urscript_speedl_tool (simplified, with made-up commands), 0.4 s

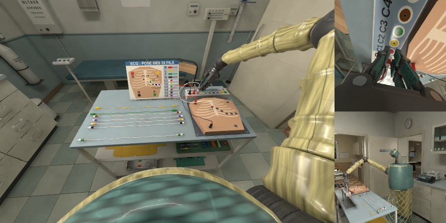R 280 527 755, -38 92 -1, 6 1 -100, 14. Base. Head -8 47. Camera 1456, 0 73 68, 100 0 0

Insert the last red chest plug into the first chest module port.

speedl(in_tool([0.005, 0.004, 0.019, 0.00, 0.00, 0.00]), a=5)
rq_move(255)
set_base([0.000, 0.000, 0.000])
set_head([0.00, 0.00])
